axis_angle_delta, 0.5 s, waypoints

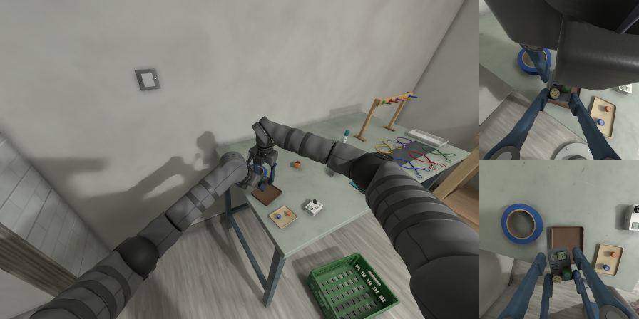R 656 -241 97, 8 -9 -99, -77 -64 0, 58. L 624 -202 92, 39 -48 -79, -77 -64 1, 43. Camera 105 -17 641, 78 -16 -60, -20 -98 0

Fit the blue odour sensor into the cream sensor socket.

right position: -4.0 -4.7 3.5; rotation: 0.47 -0.20 -0.86 14.6; gripper: 3.0
left position: 0.0 0.0 0.0; rotation: -0.85 -0.35 0.38 0.1; gripper: 3.4
